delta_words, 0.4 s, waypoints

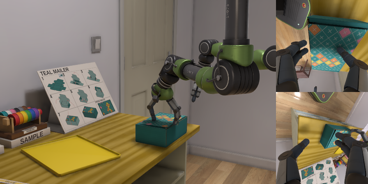R 264 334 1561, -31 85 -43, -7 -47 -88, 69, tips 0 -43 146, 12 43 147, -12 43 147. L 111 383 1348, 12 98 13, -87 4 50, 79, tips 0 49 145, 12 -48 147, -12 -45 146. Base. Camera 478, 0 20 98, 100 -1 0

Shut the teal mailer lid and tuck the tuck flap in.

R near 1 open 1t500500500i500500500m500500500 L right 4 down 6 near 1 tipnear 2 tipright 2 close 1t500498500i500501500m500499500 B500500500
